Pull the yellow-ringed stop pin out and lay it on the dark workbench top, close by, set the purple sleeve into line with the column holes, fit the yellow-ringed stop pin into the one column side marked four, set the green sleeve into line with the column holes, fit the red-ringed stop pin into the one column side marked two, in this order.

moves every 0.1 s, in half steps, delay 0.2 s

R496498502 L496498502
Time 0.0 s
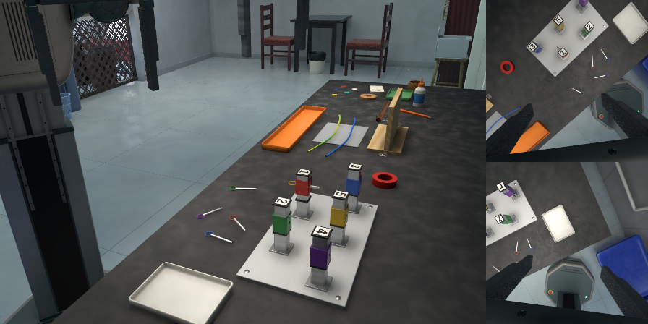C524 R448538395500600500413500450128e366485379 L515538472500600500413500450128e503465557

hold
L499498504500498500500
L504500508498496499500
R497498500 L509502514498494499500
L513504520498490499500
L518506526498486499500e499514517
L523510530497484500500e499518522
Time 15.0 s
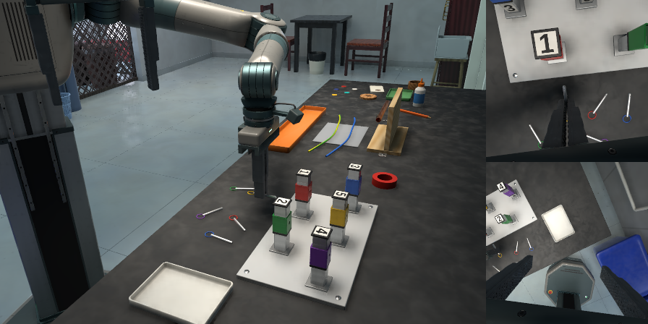C524 R448538395500600500413500450128e366485379 L506614453500600500460500408004e512535537

L460486358498502499500
L462488358498502499500
L472488363
L485488368498502499500e468506365
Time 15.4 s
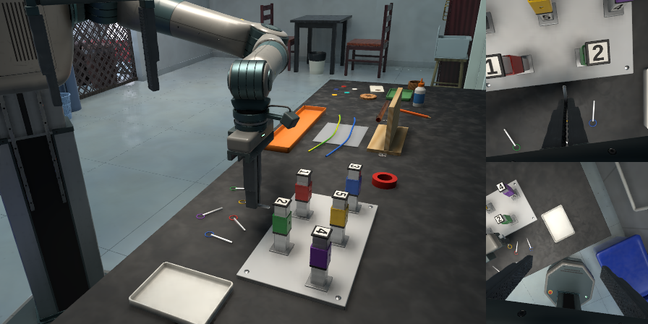C524 R449538395500600500413500450128e366485379 L500611433500600500459500409004e511541517

L505492385e470496384
L526494404498502499500
L546494427
L562494445
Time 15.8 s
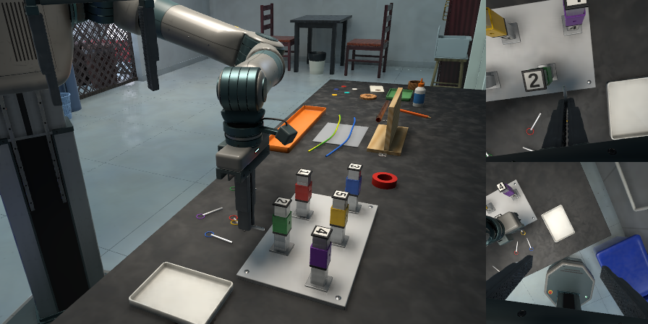C524 R448538395500600500413500450128e366485379 L498609412500600501458501409004e507543496

L571496456
L574496463
L561498469
L547498478500500497500
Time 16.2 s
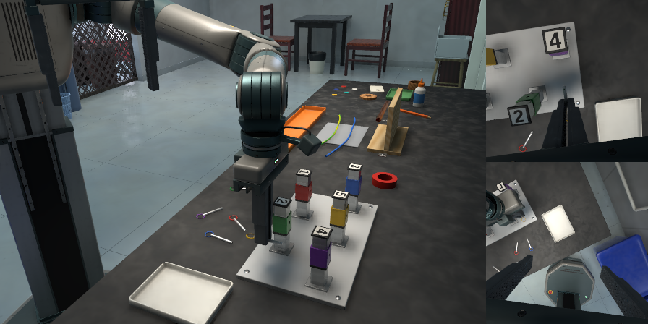C524 R449538395500600500413500450128e366485380 L507609401499600500457500409004e504541486

L527496488
hold
hold
hold
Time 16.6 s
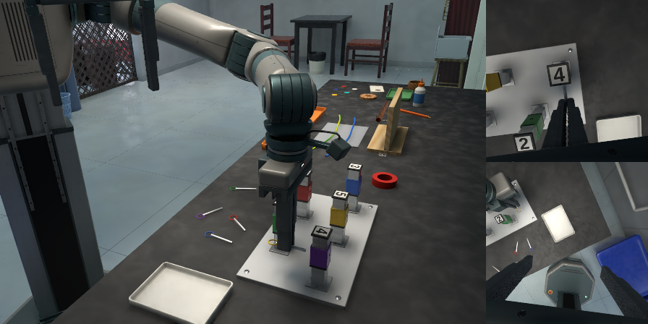C524 R449538395500600500413500450128e366485380 L515609396500600500457500410004e502539481

hold
L497498500
L500498500
L504498498
L508496496
L509496494
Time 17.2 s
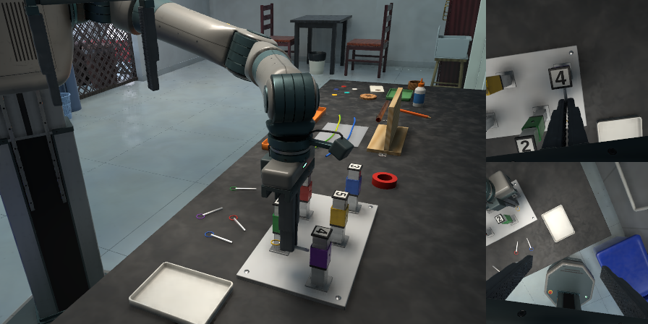C524 R449538395500600500413500450128e366485379 L516609396500600500457500410004e502539480

L508496496
hold
hold
L501498498
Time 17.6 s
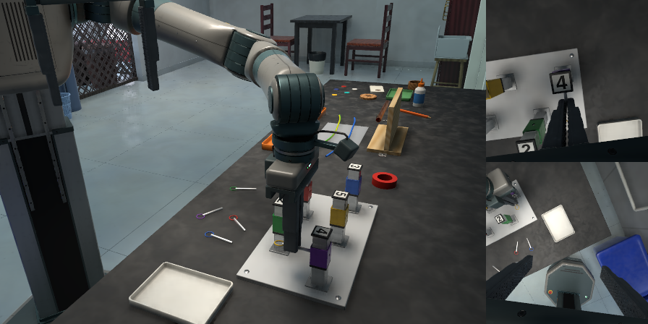C524 R448538395500600500413500450128e366485379 L518609395500600500457500410004e501539479

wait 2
L500494500
L497488500
L497482500498500496500
L497476500
